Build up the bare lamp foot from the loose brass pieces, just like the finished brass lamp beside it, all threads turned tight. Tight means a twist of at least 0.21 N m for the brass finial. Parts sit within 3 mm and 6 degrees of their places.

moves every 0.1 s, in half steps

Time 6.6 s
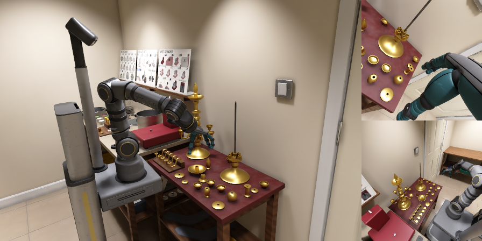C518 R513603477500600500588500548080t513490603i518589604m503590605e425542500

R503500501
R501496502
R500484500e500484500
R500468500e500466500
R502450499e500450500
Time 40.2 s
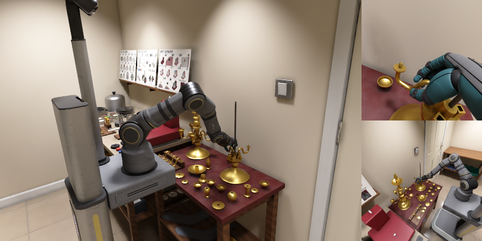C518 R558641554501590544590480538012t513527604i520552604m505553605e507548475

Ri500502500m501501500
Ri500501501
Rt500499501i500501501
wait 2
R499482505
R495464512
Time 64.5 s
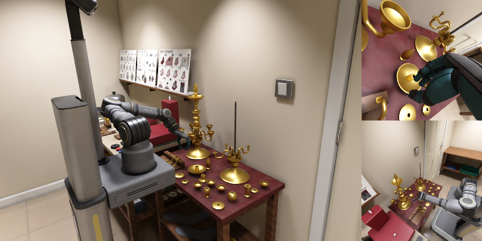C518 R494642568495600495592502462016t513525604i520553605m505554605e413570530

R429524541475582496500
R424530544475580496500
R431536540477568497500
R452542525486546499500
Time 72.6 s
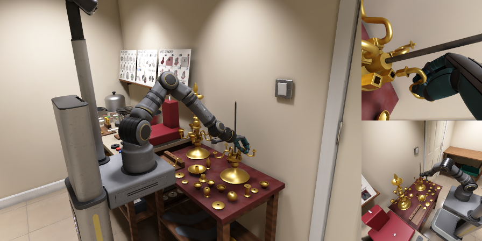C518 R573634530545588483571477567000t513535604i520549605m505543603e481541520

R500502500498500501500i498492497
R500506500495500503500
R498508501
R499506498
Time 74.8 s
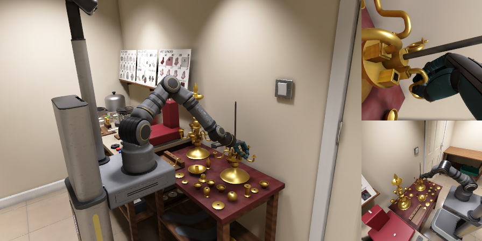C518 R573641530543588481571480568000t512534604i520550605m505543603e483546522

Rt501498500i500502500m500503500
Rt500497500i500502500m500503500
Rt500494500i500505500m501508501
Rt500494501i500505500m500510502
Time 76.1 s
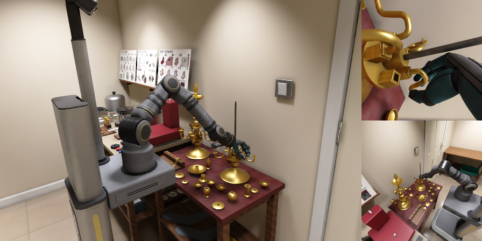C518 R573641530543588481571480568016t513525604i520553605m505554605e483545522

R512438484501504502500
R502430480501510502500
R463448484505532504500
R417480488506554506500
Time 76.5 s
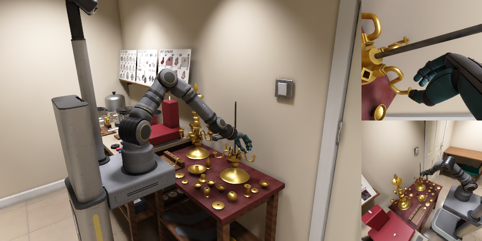C518 R573629526541589479576480562016t513525604i520553605m505554605e479537518

R385504498508572507500
R375512501508576507500
R374512511510578506500
R372514519512576505500e325608553
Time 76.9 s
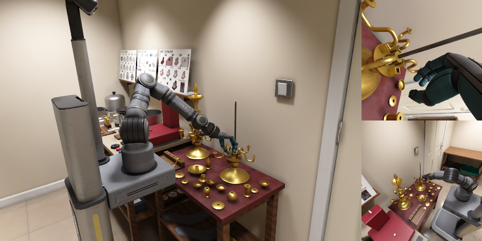C518 R551631526525592469596482522016t513525604i520553605m505554605e452545533

R373516532511574503500e343612529
R374520539510572501500e372600507
R378524548508568502500
R381526558508564502500
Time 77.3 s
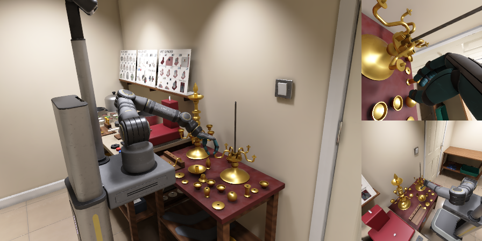C518 R528634533510594469596483478016t513525604i520553605m505554605e427563536

R387528568507560500500
R392530577507556500500
R397530581507550500500
R400530586507548500500
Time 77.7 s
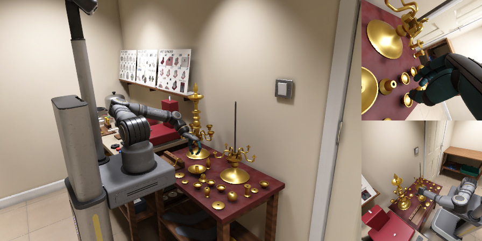C518 R508639546499596472582485446016t513525604i520553605m505554605e421571535

R401530588506546499500e512534509
R403532587506546499500e521536513
R408536581506542499500e527538514
R420538570507538500500
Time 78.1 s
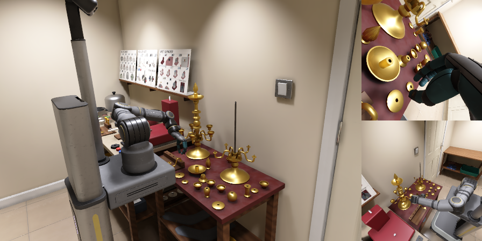C518 R490645562494597477564486424016t513525604i520553605m505554605e423577537

R445544548505526501500
R471544526
R491532508501506502500
hold
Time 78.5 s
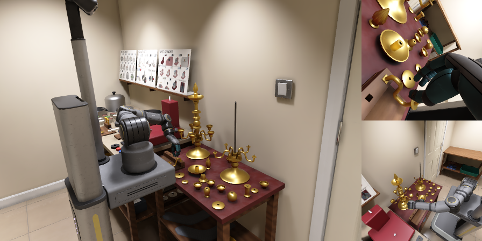C518 R483652569491598480555488417016t513525604i520553605m505554605e428581538

R500504500
hold
hold
R502512499
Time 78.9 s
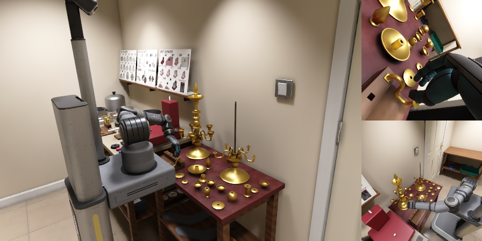C518 R482653569491598480554488417016t513525604i520553605m505554605e428582539

R502526499500498500500
R502542499
R500548500
R502546499
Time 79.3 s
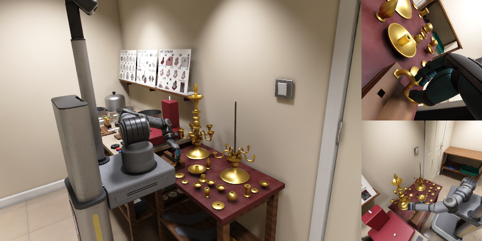C518 R482660569491598480555488417016t513525604i520553605m505554605e430585539

R502536499
R502520499
hold
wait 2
Rt500504500i500496500m500495500
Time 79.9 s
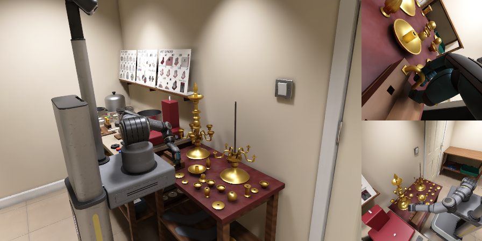C518 R482664569491598480555488417016t513525604i520553605m505554605e431588539

hold
Rt500504500i500495500m500495500
Rt500504500m500497500
Rt500503499m500498499
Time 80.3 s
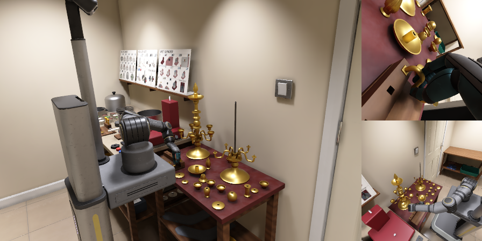C518 R482664569491598480555488417006t513530604i520549605m505548605e431588539

Rt500506498i499497499m500497499
Rt501508497i499496498m500497498
Rt500503499i499497499m500499499
Rm500499500
Rt500503499i499496499
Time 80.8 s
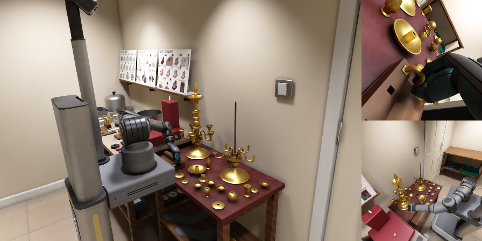C518 R482664569491598480555488417002t513533603i520548605m505546604e431588539

hold
Rt500504499m500499500
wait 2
R501490497m500498499
R501482497
R499472498
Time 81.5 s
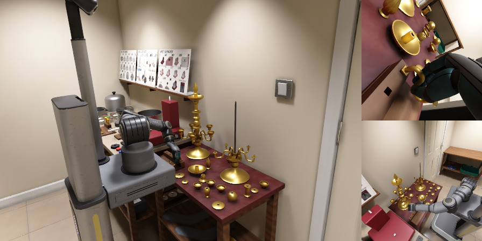C518 R482662569491598480555488417001t513533603i520548605m506545604e431587539

R500468500t501505499
R502474499
Rt501506498i499495498
Rt501507497m499498499
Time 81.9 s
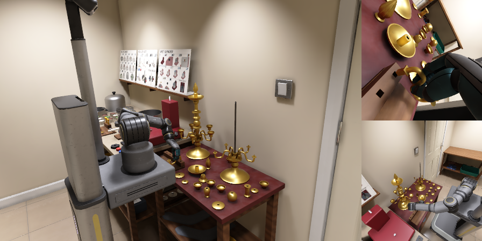C518 R482658569491598480555488417001t513533604i520548605m506545604e429584539

Rt501508497
Ri499494498m500497499
R502496499m500498499
R502480499m500499500
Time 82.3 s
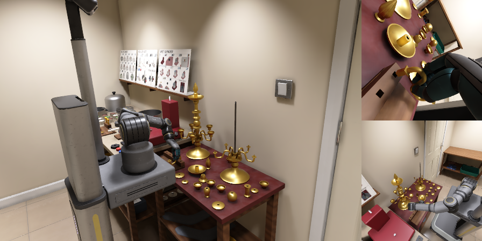C518 R482658569491598480555488417000t512534603i520548605m505543603e429584539

R502460496e487488498
R513438483498494501500e475472494
R527428463495486503500
R552434435491476505500
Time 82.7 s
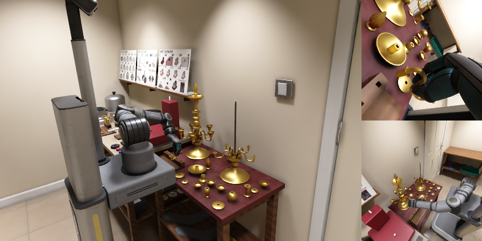C518 R485648565491597478559487420000t512534603i520548605m505543604e426579538

R570450410490468506500
R582462394486462508500
R585466392486460508500e479470487
R590466397486462508500e494474494
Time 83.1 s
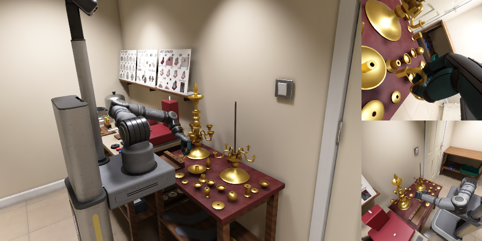C518 R499641547492595469576486437000t512534603i520548605m505543604e420572535

R598466401488464507500e507476500
R608466411488466507500e528474509
R617468423490470506500e550476517
R623470437491474505500e570484524
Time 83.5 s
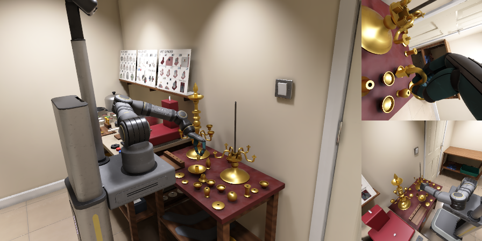C518 R518635531494592462588487454000t512534603i520548605m505543604e425567536

R631472451493480504500e587486526
R637474469497484502500e605492525
R641478480498488501500
R635484493
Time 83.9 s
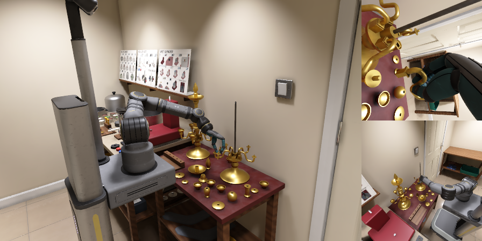C518 R542630525496591459592488463000t512534603i520548605m505543604e442565540

R621494501499496498500
R585514503
R550530503
R520528502
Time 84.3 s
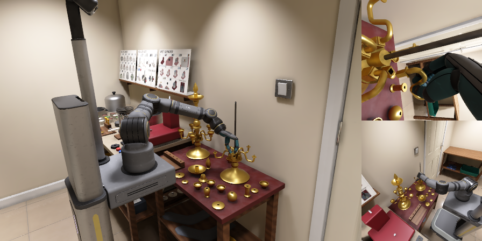C518 R556633526496591458592487463000t512534603i520548605m505543604e458569541

hold
hold
hold
R500500500497506495500
R500500500494512490500
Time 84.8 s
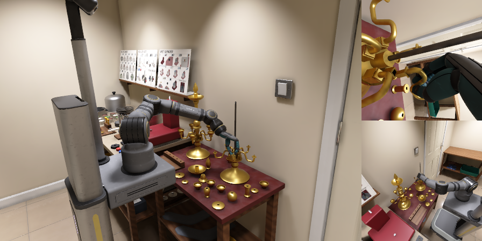C518 R556634526497591458592486463000t512534603i520548605m505543604e458570541

R498500501491518484500t503507498i498493498
R499500503493518483500
R500500500
R502500499497506495500
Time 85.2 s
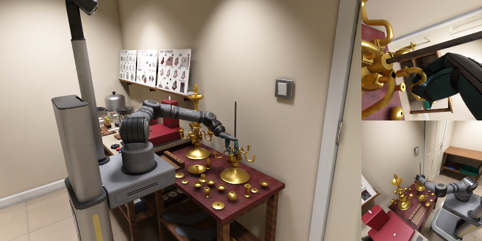C518 R556634526501589454586476455000t513534603i520548606m505543604e458577542

hold
hold
hold
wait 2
R499502498504494502500
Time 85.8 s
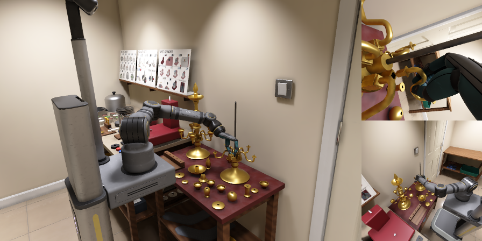C518 R556634526501589454585475454000t513534603i520548606m505543604e458577542

R501502497507488505500
R501502497507488505500
R501502497
hold
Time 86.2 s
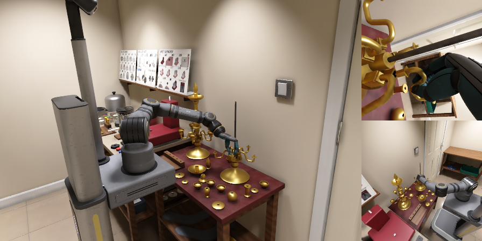C518 R556635526501590457589479459000t513534603i520548606m505543604e457574542

R500504500
R500508500
R502512499
hold
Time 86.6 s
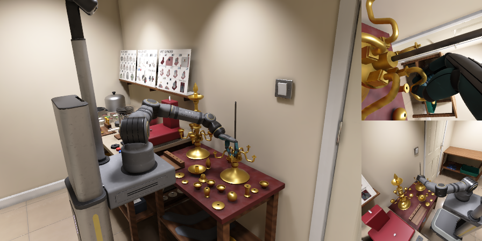C518 R556637526501590457589479459000t513534603i520548606m505543604e457575542

hold
hold
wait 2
R499500498
Rt502508497i499492497
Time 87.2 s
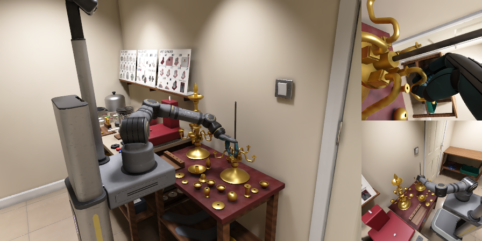C518 R556637526501590457589479459000t513534604i520548606m505543604e457575542

hold
hold
R502506499
R502514499
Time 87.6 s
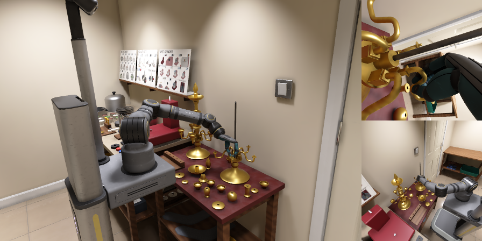C518 R556637526501590457589479459000t513534603i520547605m505543604e457576542

R502520499
R502520499
hold
R502506499
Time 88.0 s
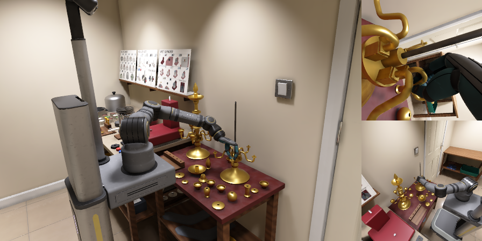C518 R556641526501590457589479459000t513534603i520547605m505543604e458578542

Rt501508497i498494498m500498499
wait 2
Rt502506498i499495498m500499499
Rt501500500i500499499m500504501
Rt501493501i500505500m501509502
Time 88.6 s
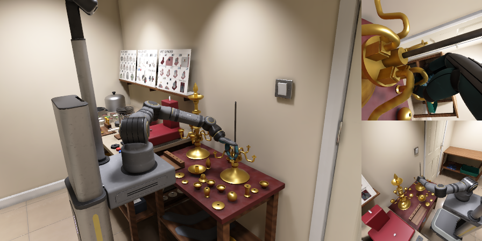C518 R556641526501590457589479459000t512534603i520548605m505545604e458578542

Rt501491501i500506500m501510502
Rt500491501i500506500m501509501
Rt500495501i500503500m500504500
Rt500498500m500501500
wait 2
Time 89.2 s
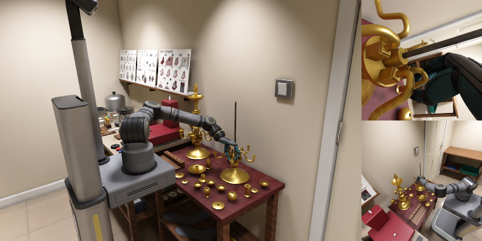C518 R556641526501590457589479459016t513525604i520554605m506554605e458578542

hold
R498482492t500497500i500503500m500503500
R495464487t500491500i500508500m500508500
R488440479t500486500i500513500m500513500e477464500
R475428480501496502500t500483500i500516500m500516500e460454498
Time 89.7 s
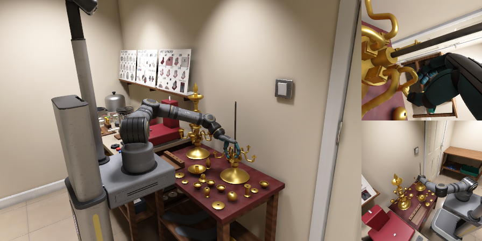C518 R555636524502590457589479459031t513518604i520561605m506561606e456574542

R440442493504486502500t500488500
R402464511506474506500
R378488529507462508500
R374496546507458508500
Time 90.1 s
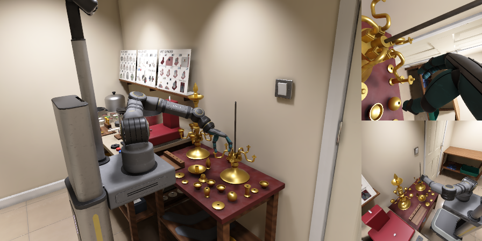C518 R541628526505592461594482471054t513506604i520573605m506573605e439563539

R389500567509454508500
R409500590509452508500
R449500611509454511500
R485504625506458510500
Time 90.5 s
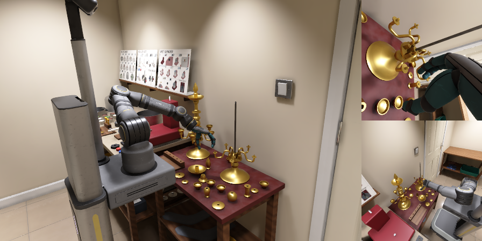C518 R524628538511594467599487495055t513505604i520573605m506573605e424554532

R524512625506460510500
R551524619506462510500
R572540604508462509500
R585554590508464509500
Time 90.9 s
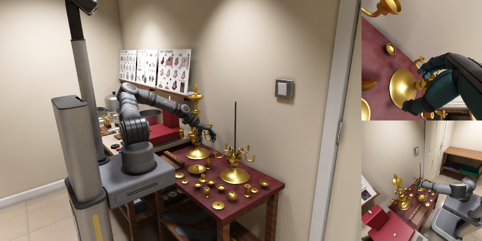C518 R530632563512596474597494522055t513505604i520573605m506573605e436554535

R595566572507464508500
R601574559505466509500
R604580548505468509500
R606582538505470509500
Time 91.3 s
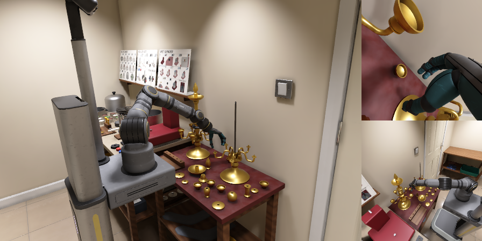C518 R547644575512597478591498542055t513505604i520573605m506573605e459559538

R596582530506474506500
R585580522505478504500
R556570513505486504500
R534558506504492502500
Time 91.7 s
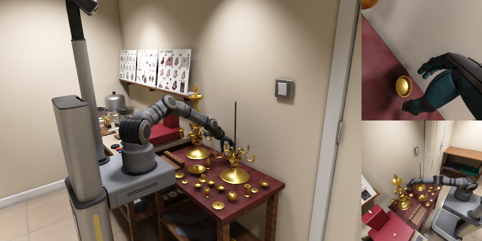C518 R562658580511598481584501554055t513505604i520573605m506573605e479573535

R513536499
hold
hold
R501500497500500500500
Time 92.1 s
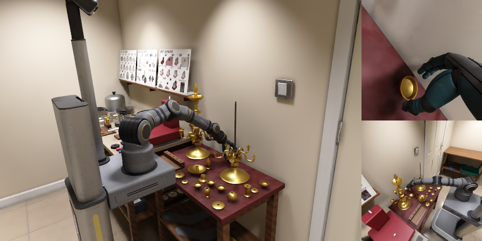C518 R563663580511598483583500555055t513505604i520573605m506573605e482577534

hold
hold
R500508500
R500518500
R500524500
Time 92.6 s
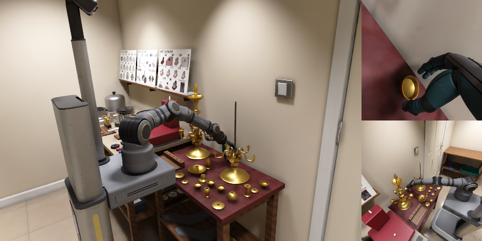C518 R563665580511598482583500555055t513505604i520573605m506573605e482578534

R502524499
R502516499
hold
hold
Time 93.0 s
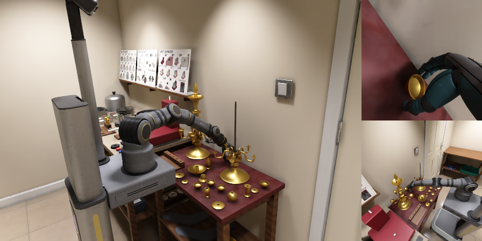C518 R563668580511598482583500555055t513505604i520573605m506573605e482581533

hold
Rt500506500i500495500m500495500
hold
Ri500495500m500495500
Rt500505500i500495500m500495500
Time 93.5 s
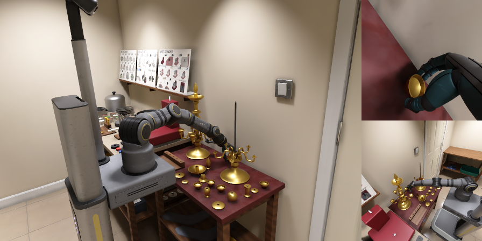C518 R563668580511598482583500555045t513510604i520568605m506568605e482581533

Rt500504500i500495500m500495500
Rt500504500i500495500m500495500
Rt499500500i500495500m500494500
Rt500502500i500499500m500499500
